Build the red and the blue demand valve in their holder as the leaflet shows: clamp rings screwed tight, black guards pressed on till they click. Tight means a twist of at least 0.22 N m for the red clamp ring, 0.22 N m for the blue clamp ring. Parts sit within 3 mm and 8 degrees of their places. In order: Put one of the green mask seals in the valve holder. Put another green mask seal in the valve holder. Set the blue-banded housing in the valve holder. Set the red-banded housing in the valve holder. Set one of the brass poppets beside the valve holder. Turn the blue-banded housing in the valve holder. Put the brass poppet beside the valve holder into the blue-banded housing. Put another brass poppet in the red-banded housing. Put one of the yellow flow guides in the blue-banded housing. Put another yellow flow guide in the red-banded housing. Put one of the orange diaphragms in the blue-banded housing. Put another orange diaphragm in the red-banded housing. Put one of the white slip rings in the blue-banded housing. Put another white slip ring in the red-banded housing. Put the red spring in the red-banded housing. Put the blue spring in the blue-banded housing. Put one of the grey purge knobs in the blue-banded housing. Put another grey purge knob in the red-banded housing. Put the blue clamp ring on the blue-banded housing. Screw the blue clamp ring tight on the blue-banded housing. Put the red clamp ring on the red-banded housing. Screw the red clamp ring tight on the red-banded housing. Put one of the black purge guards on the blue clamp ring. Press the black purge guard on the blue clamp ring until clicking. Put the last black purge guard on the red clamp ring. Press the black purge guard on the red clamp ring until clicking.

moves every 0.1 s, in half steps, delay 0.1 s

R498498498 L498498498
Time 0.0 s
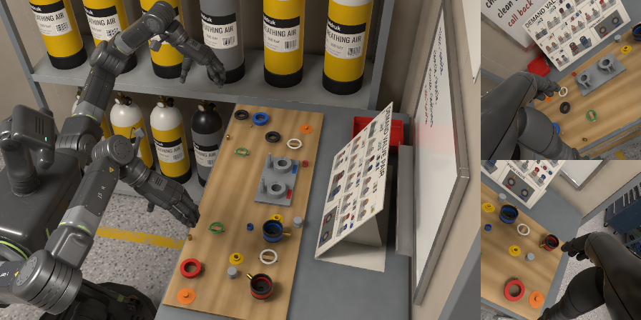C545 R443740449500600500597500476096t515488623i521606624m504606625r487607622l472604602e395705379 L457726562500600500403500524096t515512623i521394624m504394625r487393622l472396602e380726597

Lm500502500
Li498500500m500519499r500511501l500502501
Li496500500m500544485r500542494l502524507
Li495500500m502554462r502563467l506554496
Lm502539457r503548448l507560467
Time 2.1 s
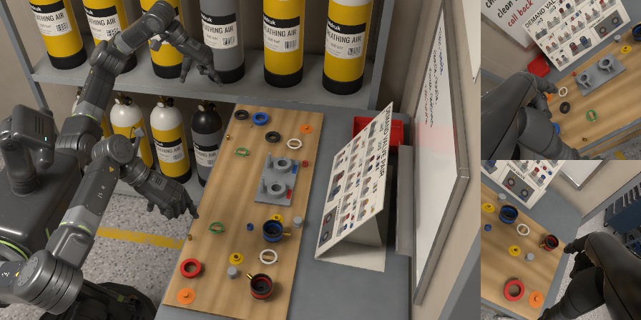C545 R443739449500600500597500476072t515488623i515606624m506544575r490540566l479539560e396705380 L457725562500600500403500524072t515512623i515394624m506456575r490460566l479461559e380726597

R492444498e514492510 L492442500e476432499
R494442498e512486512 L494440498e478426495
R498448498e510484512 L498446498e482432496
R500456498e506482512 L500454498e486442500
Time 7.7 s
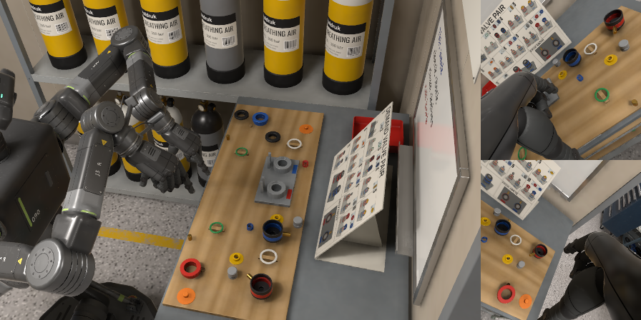C545 R443717449500600500597500476072t515488623i515606624m506544575r490540566l479539560e401701385 L447758503500600500405500532072t515512623i515394624m506456575r490460566l479461559e403709588

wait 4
L496496498
hold
L496496498
hold
hold
B501502500
B503509500
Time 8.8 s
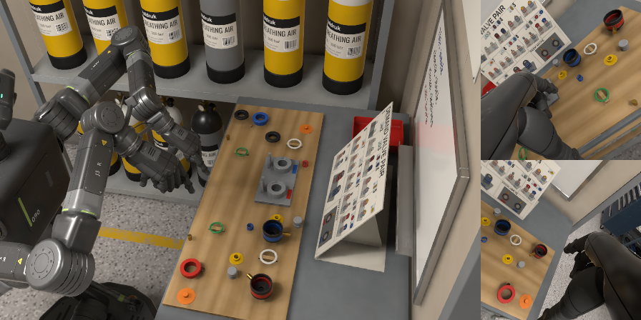C545 R443717449500600500597500476072t515488623i515606624m506544575r490540566l479539560e401701385 L447758503500600500405500532072t515512623i515394624m506456575r490460566l479461559e403709588

B506519500
B509529500
B512538501
B515546501
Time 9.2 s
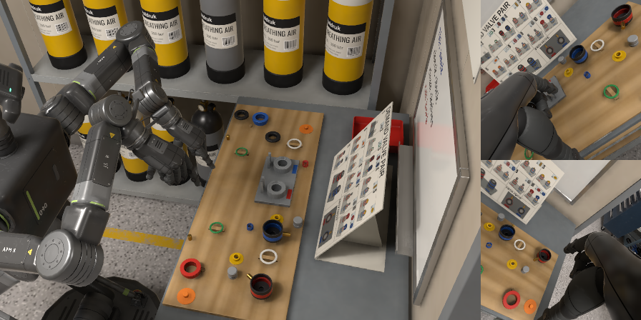C545 R448717457500600500597500476072t515488623i515606624m506544575r490540566l479539560e405701391 L451757511500600500405500532072t515512623i515394624m506456575r490460566l479461559e407709595

B517551500
B518556500
B518557501
B518557501
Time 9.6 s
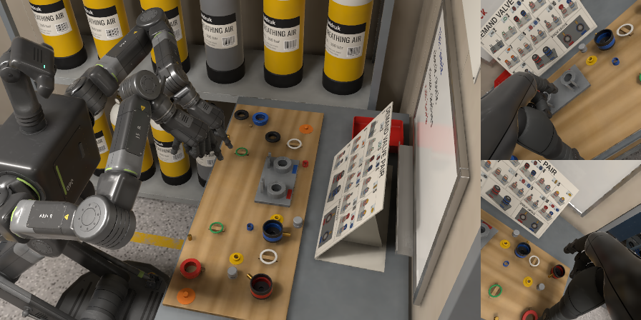C545 R461717478500600500597500477072t515488623i515606624m506544575r490540566l479539560e418701411 L464758532500600500405500532072t515512623i515394624m506456575r490460566l479461559e419709614

L496496498 B518555500
B517551500
B515546501
B512539501
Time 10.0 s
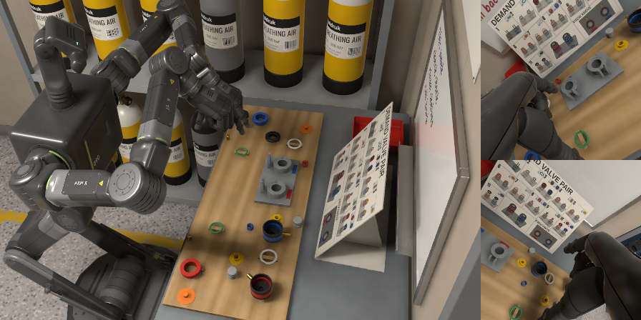C545 R474717500500600500597500477072t515488623i515606624m506544575r490540566l479539560e431701432 L478758554500600500405500532072t515512623i515394624m506456575r490460566l479461559e432709636

B510531500
B507522500
B504512500
hold
